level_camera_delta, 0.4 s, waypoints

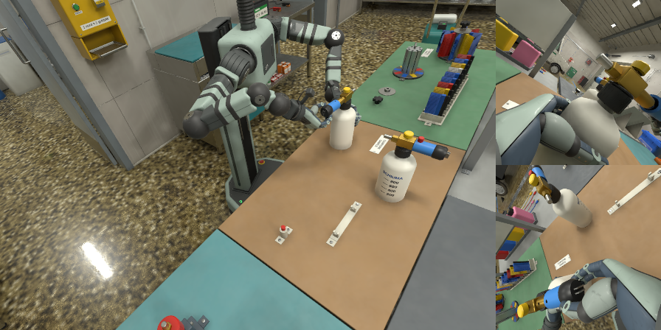R 190 528 782, 70 11 70, 29 86 -42, 31, tips 13 17 104, 21 60 106, 5 60 106, -9 36 47. L 287 633 879, -49 0 -87, -87 -1 49, 81, tips 12 9 104, 18 -86 105, 3 -83 106, -10 -83 103. Base. Camera 760, -10 68 72, 99 15 0

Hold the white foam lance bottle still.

R506502507500500500485t502521494i498488497m499488496r500500500 L500500500500500500487t501476503i499513503m500506500r500502500 B500500500
